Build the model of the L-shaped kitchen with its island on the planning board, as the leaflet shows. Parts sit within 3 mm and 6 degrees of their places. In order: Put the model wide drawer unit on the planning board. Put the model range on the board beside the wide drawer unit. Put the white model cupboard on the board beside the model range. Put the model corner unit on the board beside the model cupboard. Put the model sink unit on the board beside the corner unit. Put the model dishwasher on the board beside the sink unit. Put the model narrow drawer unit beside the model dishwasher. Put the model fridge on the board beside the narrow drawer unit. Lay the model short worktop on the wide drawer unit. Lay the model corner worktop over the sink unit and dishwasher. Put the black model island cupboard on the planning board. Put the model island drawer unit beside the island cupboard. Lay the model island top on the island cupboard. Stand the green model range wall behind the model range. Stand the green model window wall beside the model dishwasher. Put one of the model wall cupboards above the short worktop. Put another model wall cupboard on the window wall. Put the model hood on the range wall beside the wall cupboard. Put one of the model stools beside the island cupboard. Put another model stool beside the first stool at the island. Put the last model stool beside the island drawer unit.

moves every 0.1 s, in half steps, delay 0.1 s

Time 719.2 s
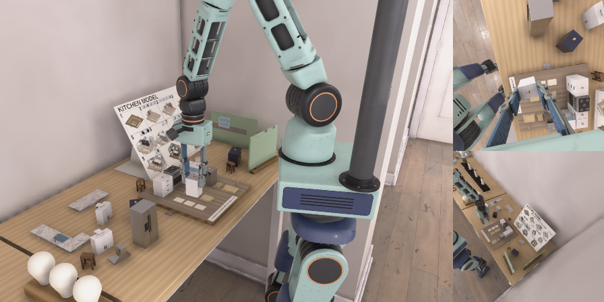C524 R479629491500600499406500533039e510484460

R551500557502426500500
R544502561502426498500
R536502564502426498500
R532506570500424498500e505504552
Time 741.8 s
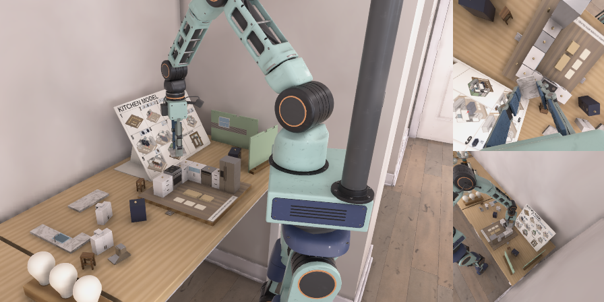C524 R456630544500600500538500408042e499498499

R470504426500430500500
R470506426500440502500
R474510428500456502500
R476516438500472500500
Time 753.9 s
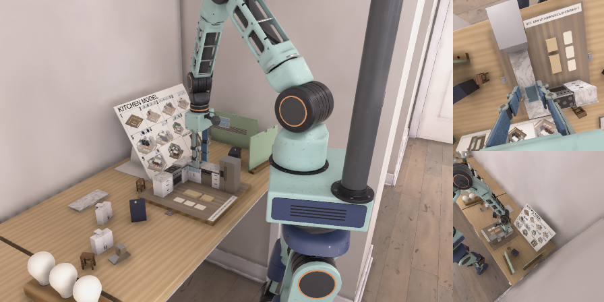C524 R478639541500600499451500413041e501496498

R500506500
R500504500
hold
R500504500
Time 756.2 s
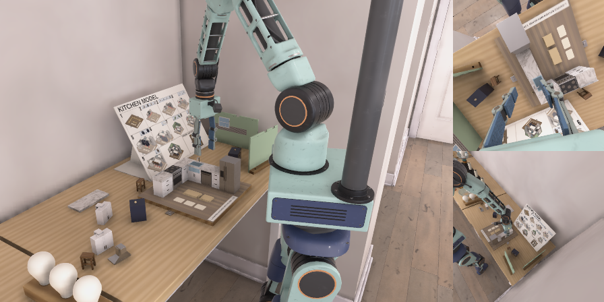C524 R483627548499600500430499428060e506492495

R565504588500574500500
R565516590500576498500
R561522586500572498500
R555528580502566500500
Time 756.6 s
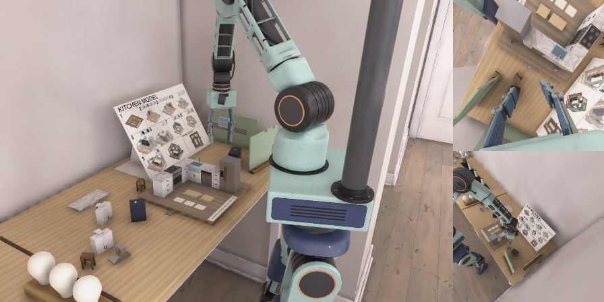C524 R497627567499600499403499477060e506497504

R550534567502556500500
R541542555502540500500
R529548542502526500500
R515542523502512500500
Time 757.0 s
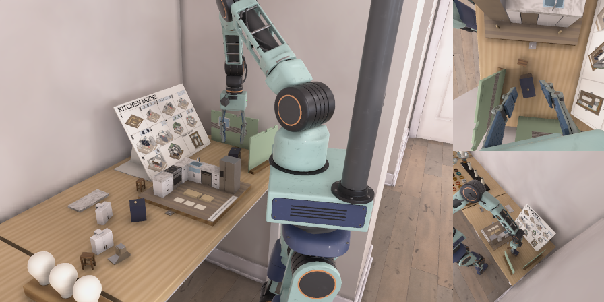C524 R508635582499600499402500519060e505508516

R505534508
R500518500
hold
R498500500500500500500
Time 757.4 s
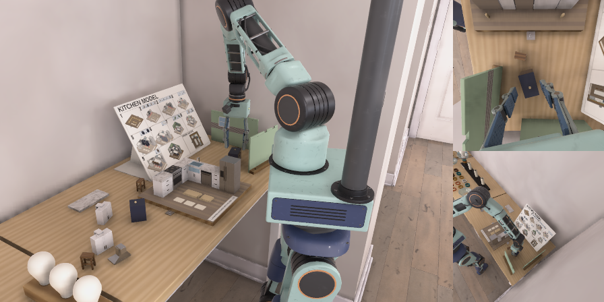C524 R510642585499600500403500524060e505513520

hold
R500500500
R500500500
R498504498
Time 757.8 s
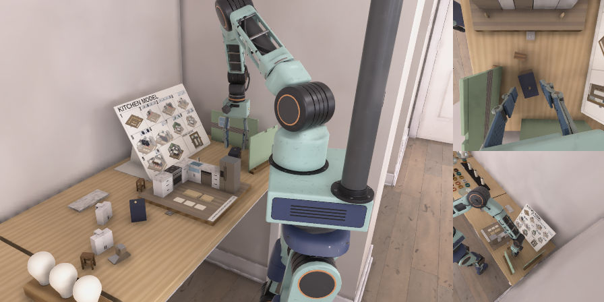C524 R510642585499600500403500524060e505513520

R498514498
R498526500500500498500
R500534500
R498532500
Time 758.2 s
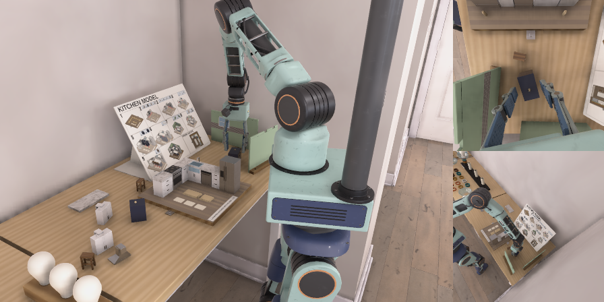C524 R509646585500600500403500524060e504515521

R500522500
R502514500
R502508500
hold
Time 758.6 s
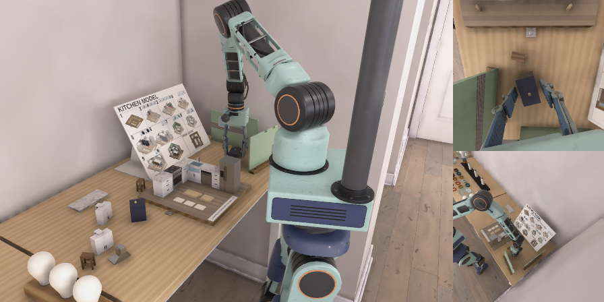C524 R509650585500600500403500524060e504518523

hold
hold
R500500500500500500475
hold
hold
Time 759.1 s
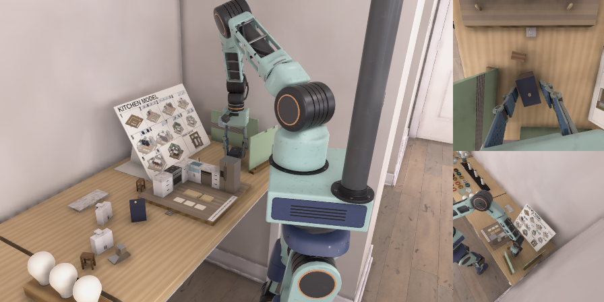C524 R510650585500600500403500524052e504518523

hold
hold
hold
R500500500500500500494
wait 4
R498480500
R496458496500496500500
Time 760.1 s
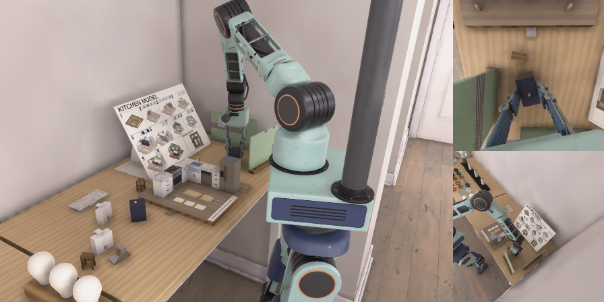C524 R510650585500600500403500524039e504518523

R493428488500488500500
R487410475500480500500
R473400452500466500500
R462404430498454500500
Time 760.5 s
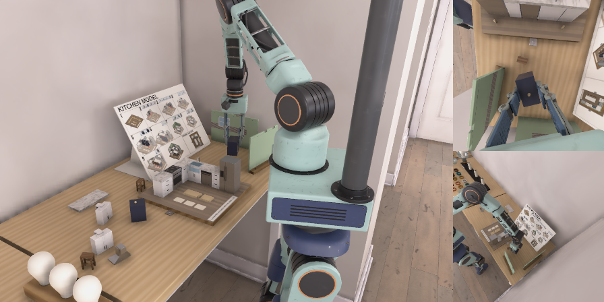C524 R507634581500600501401500513039e505508516

R453424411498448500500
R446444401498446500500
R441460392498446498500
R437472388498446498500
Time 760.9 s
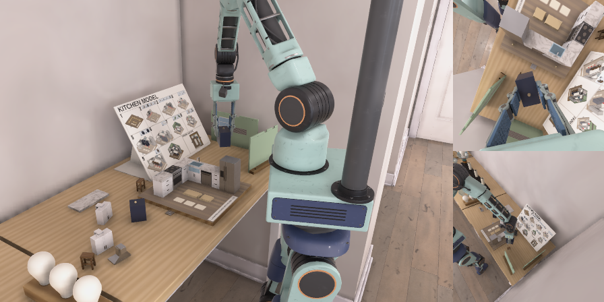C524 R496618562499600501403500474039e509492499

R437486386498446500500
R439498388498446500500
R439516386498444500500
R441534392498446500500
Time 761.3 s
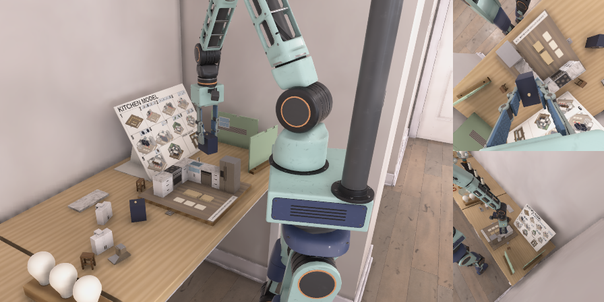C524 R483616537500600501422500437039e511484484

R451560411498452502500
R462580430498460502500
R475588454500472502500
R487584475500484500500
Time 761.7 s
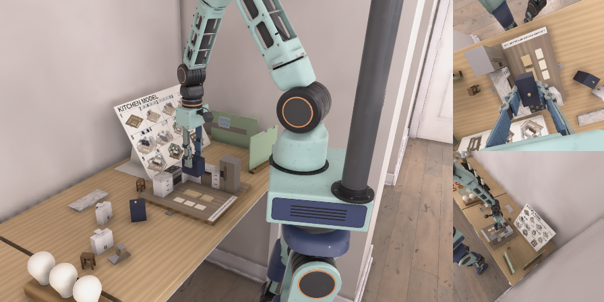C524 R473631519500600500448500415039e505486481

R496560492
R500540500
R500518502500500502500
R500506500
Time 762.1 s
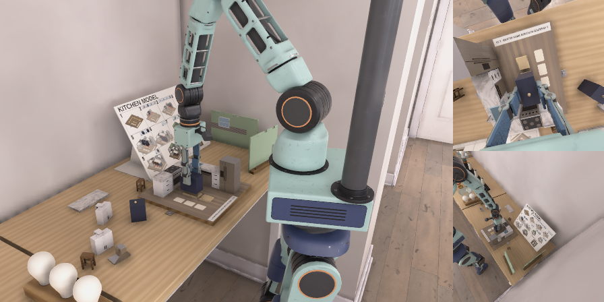C524 R472643517500600500451500413039e497493487

hold
hold
R502506500
R504512500
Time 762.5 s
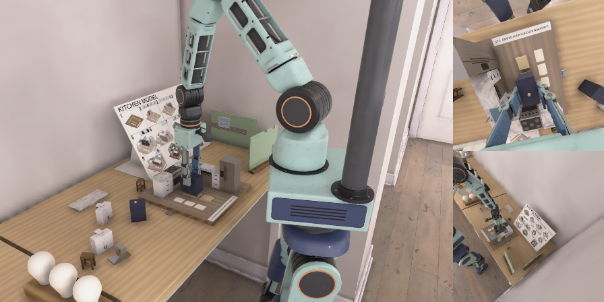C524 R472643517499600500452500413039e497494488

R504516500
R502514500
R500512500
R500508500
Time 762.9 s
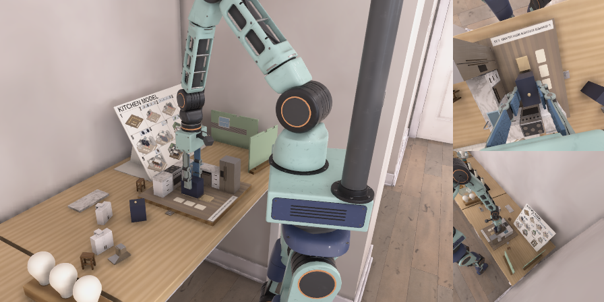C524 R473646517499600500451500413039e496496490

R500504500
R500502500
hold
hold
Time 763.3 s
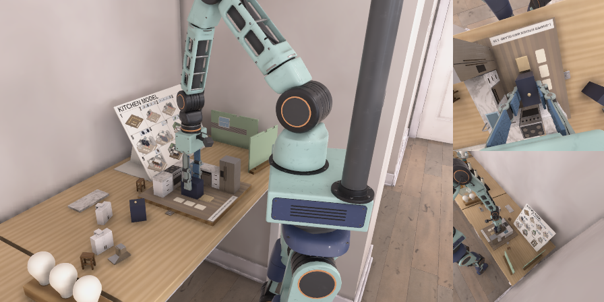C524 R473647517500600500451500413039e495496491

R500504500500500500521
hold
hold
hold
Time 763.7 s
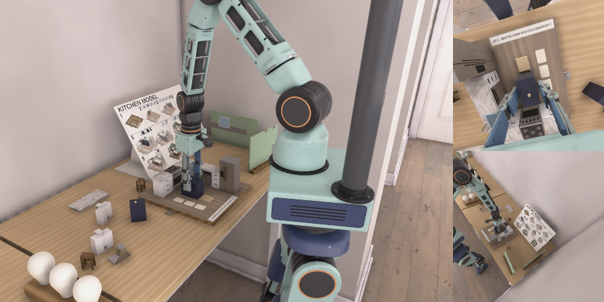C524 R473648517500600500451500413053e494497491

hold
hold
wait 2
R500480500
R500456500e518472469
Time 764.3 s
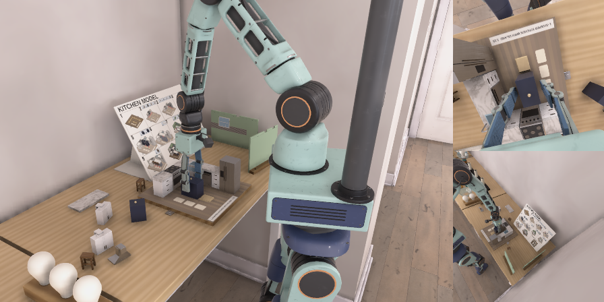C524 R473647517500600500451500413060e495497491

R498428498500496500500
R493414492500492500500
R477420481500484500500
R460444467500472498500
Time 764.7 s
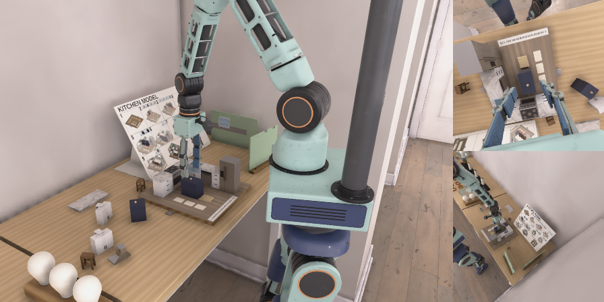C524 R471631516499600500455500411061e502488482

R435472450500462498500
R414492435500454500500
R406504426500450500500
R402508424500448500500
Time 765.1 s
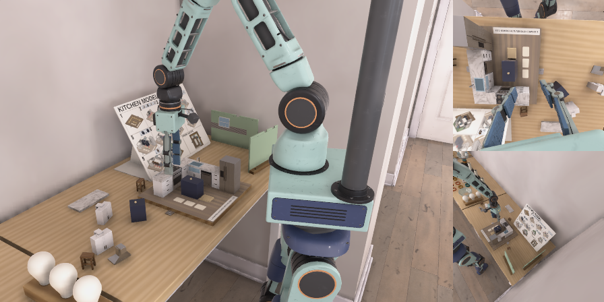C524 R456626504500600500484500401061e502486475

R408520428500450500500
R414532435500454500500
R437546452498468500500
R458554467498480502500
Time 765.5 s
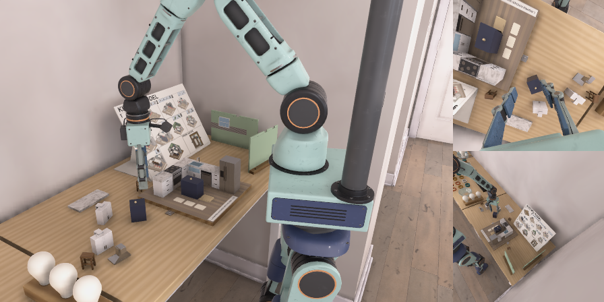C524 R437631490501600501520500402061e491493470

R481550485500490502500
R494536494
R500518498
hold
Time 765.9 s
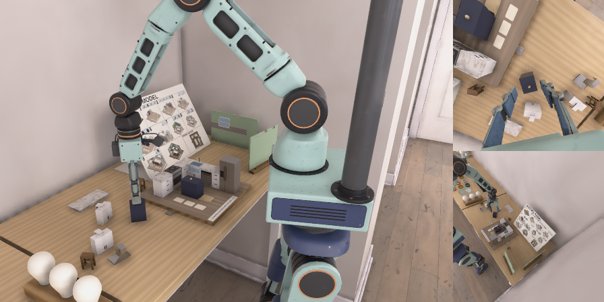C524 R433641486501600501526500403061e483500470

R500500502
hold
R500502500
R500508500
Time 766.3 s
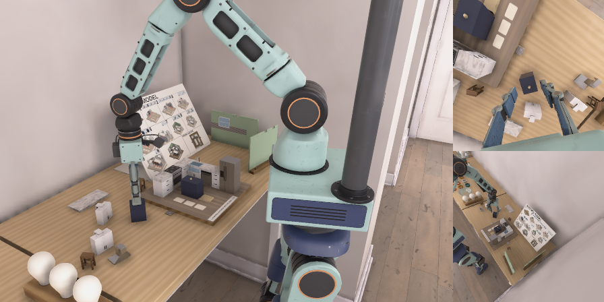C524 R433641487500600500526500403061e482500471

R502518500498500502500
R502530502
R502536502
R500530500
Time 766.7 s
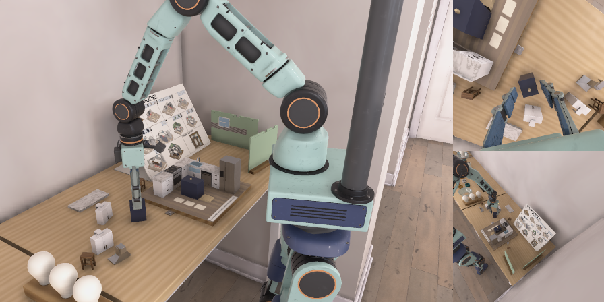C524 R433645487499600499526500403061e481502472

R498520500
R500514500
R500510500
hold
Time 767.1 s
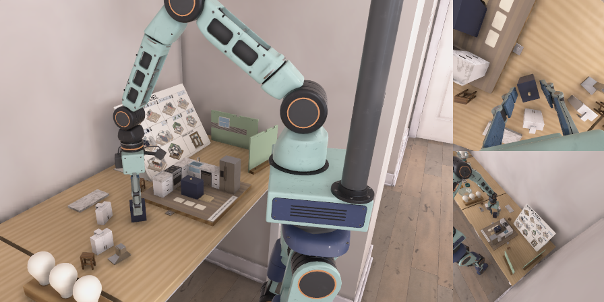C524 R433650487499600499526500403061e478506473

hold
hold
R500500500500500500475
hold
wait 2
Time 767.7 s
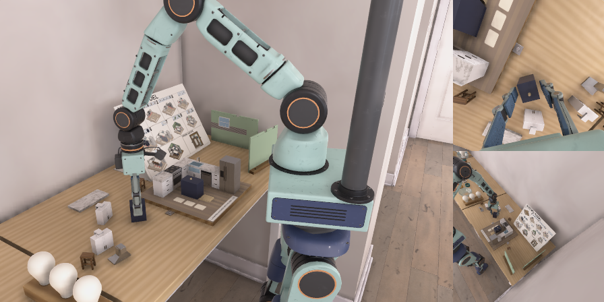C524 R433651487499600499526500403055e478506473

hold
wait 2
R500500500500500500494
hold
hold
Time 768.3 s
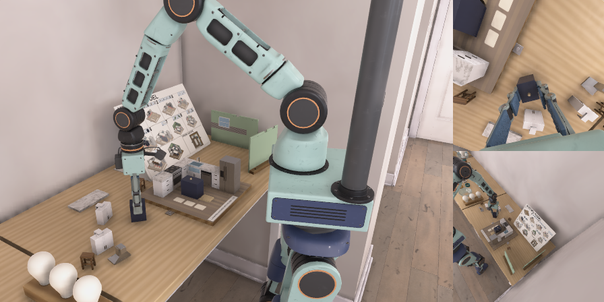C524 R433651487499600499526500403039e478506473

hold
hold
R500482500
R502462500
R512440499500506500500
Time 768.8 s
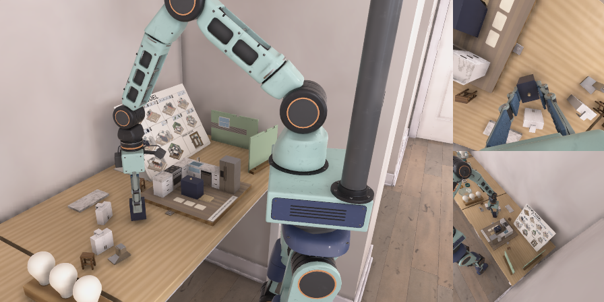C524 R433648487499600500526500403039e479505473

R528426496500512498500
R555426489500524498500
R583438487500534500500
R603456492500540500500
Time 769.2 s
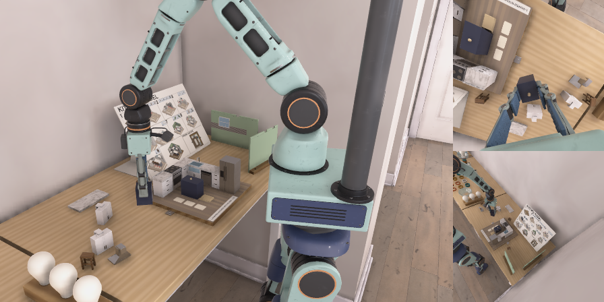C524 R442633485499600500513500401039e489494469

R614470503500544498500
R615480523500544498500
R608484543500542498500
R594486562498542496500
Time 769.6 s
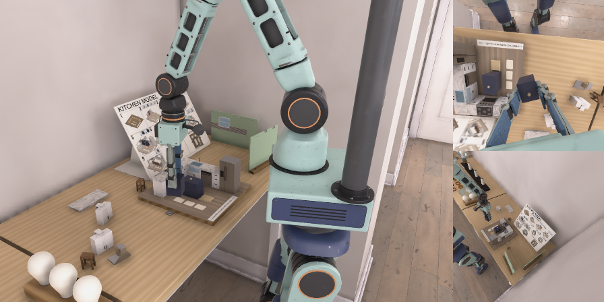C524 R466627488498600500481500402039e506482466

R582488575500540496500
R569494578500534498500
R556504574502524498500
R537526554502512498500
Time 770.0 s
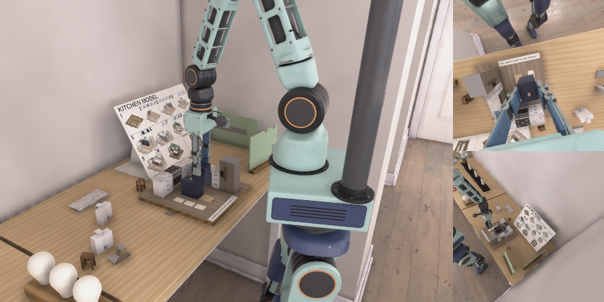C524 R483625503499600500455499411039e515479471

R520550533
R509564515500502500500
R502566504
R500554502
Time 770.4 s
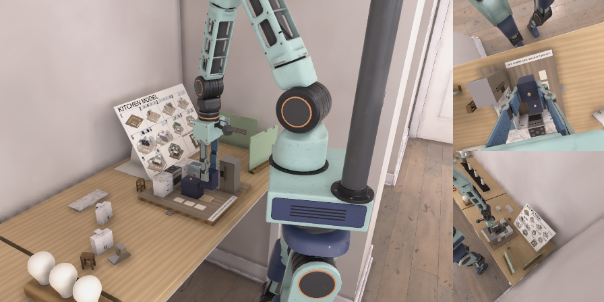C524 R488636509500600500451500413039e509484481

R500538500
R500516500
hold
hold
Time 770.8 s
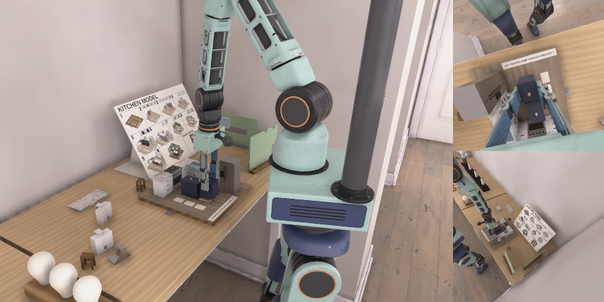C524 R488643509500600500451500413039e503489488

R492502502
R486506505
R488508505
R494510504
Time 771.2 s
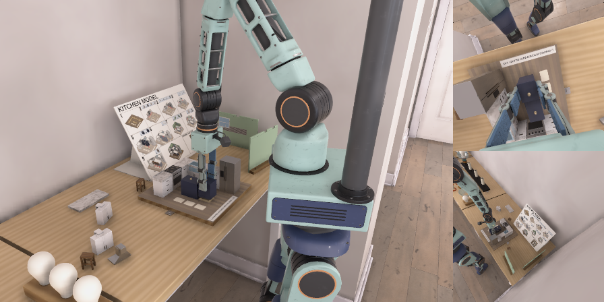C524 R486644510500600500451500413039e502490488

R496512502
R498512500
R500510500
R500508500
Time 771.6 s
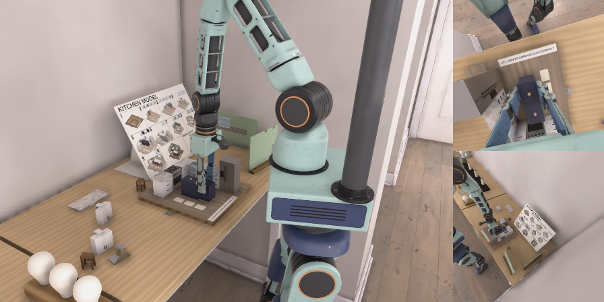C524 R485646510500600500451500413039e501492490

R500506500
hold
R500502500
hold
hold
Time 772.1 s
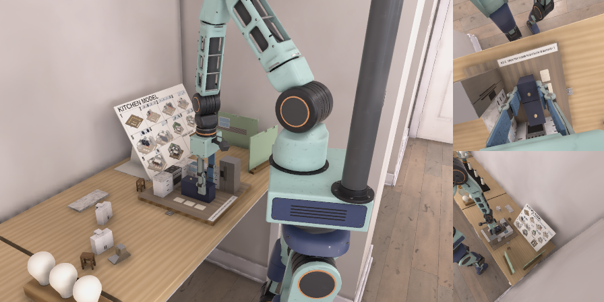C524 R485647510499600500451500413039e500493491

R500500500
hold
hold
hold
R500500500500500500517
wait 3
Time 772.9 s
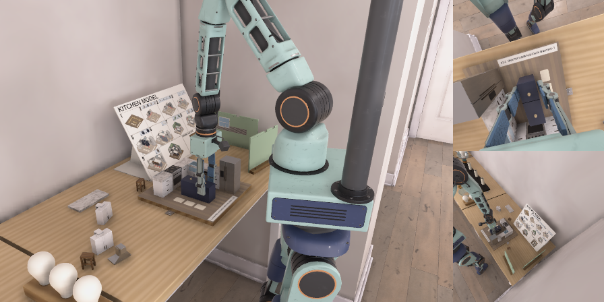C524 R485647510499600500451500413052e500493491

hold
hold
R496484500500500498522
R490464499500502498500
R472444498502510500500
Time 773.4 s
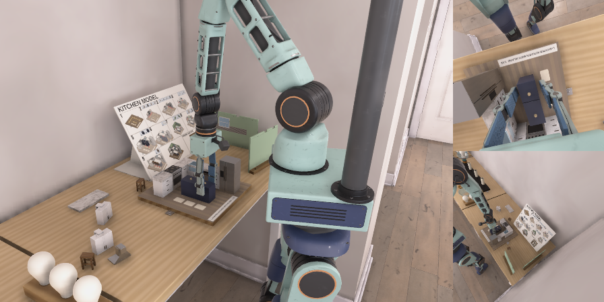C524 R485646510500600500451500413057e500492489

R450434499502518500500
R420442499500532500500
R394456499500546500500
R382472499500554500500
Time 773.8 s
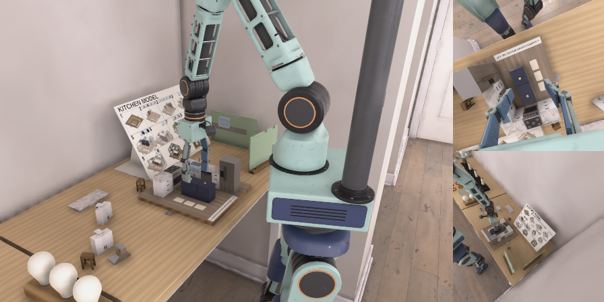C524 R474633510500600501439500421078e502487477

R378484497500558500500
R378496497500560500500
R378502499500558502500
R378508499500558502500
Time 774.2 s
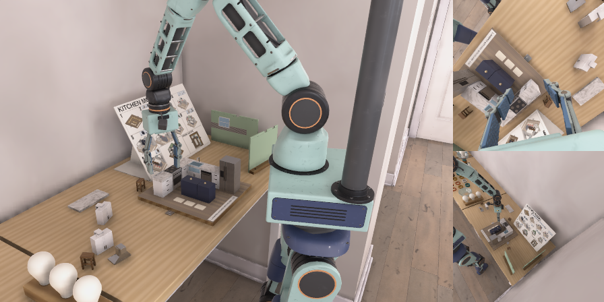C524 R448629510501600501411501454078e489494468

R380510499500558502500
R376516498500560502500
R380520499502560502500
R380528499502560504500
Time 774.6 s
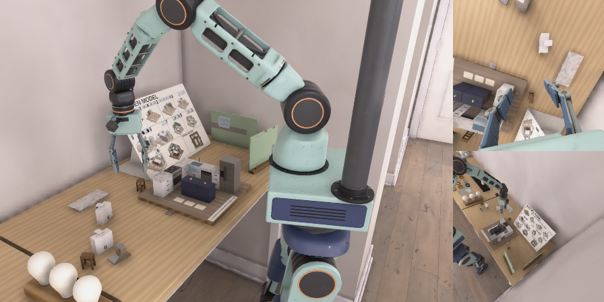C524 R421631509502600500400502496078e474509464

R384538499500558504500
R394550501500550504500
R408562502502540502500
R438568502500524504500
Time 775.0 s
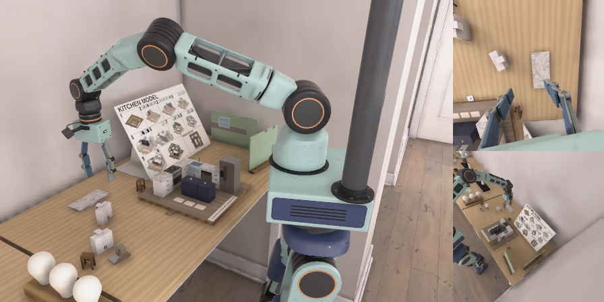C524 R396639509502600500407502538078e462533465

R462568502500514504500
R484552505
R494538504
R498520504
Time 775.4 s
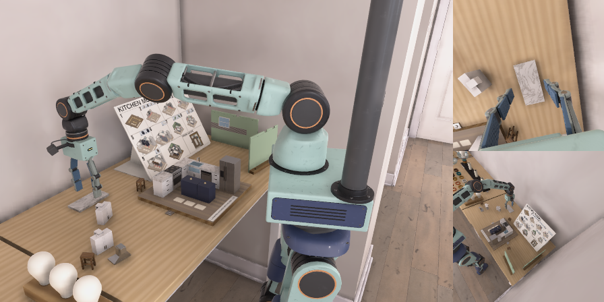C524 R387652509502600500413502549078e458551470

hold
hold
hold
R500504502500502502500
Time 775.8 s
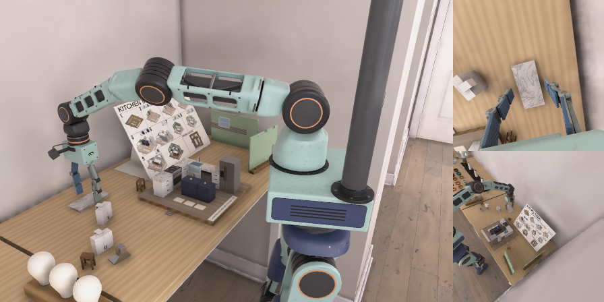C524 R386655509501600500413501549078e458552471

R500508504
R500510504
R500514502
R500512500
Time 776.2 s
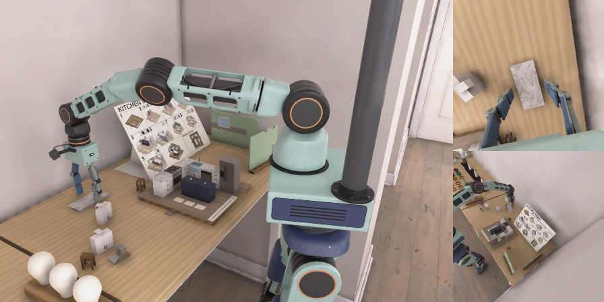C524 R386656510500600500413500550078e458553471

R500508500
R500504500
hold
hold
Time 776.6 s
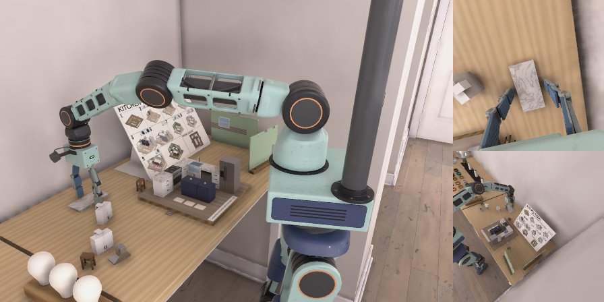C524 R386658510500600500413500550078e458554471

R500500500500500502473
hold
hold
hold
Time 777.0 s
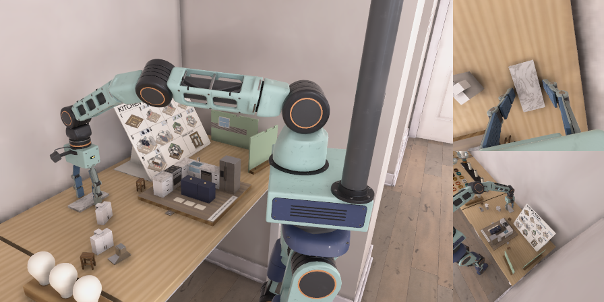C524 R386658510499600500413499550067e458554471

hold
hold
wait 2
R502482500500500500490
R506460500500496500500
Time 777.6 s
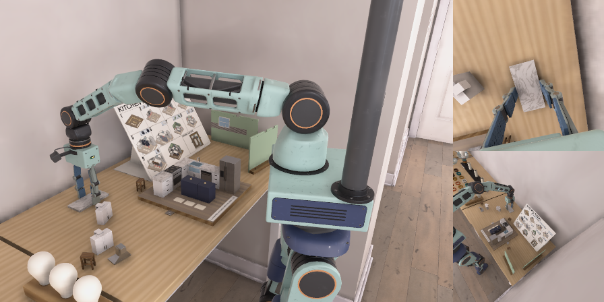C524 R386658510499600500413499550057e458554471

R518432501500488500500
R536416502500476498500
R562412504500460498500
R588424503500446498500e539382478
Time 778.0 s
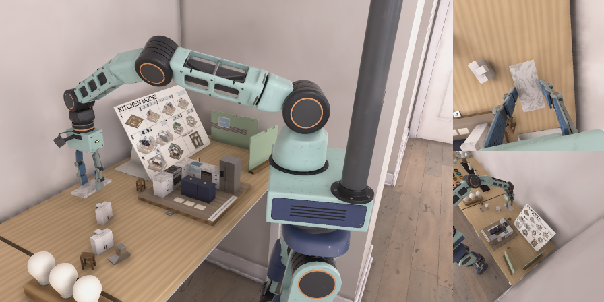C524 R392643510499600500407499538057e460539468

R608442505498438498500e549388487
R620458507500432496500
R626474508500430496500
R626484508500432498500
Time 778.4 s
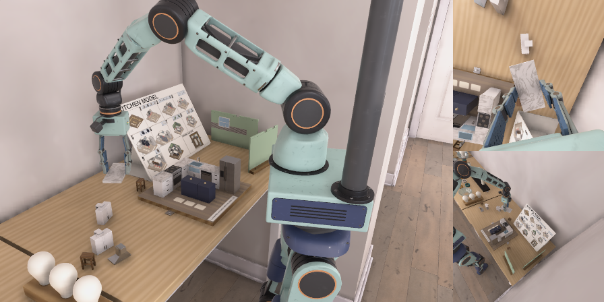C524 R416631511499600500400499491057e471514465

R628494508500432498500
R630498508500432496500
R626500508500434496500
R626502508500434498500
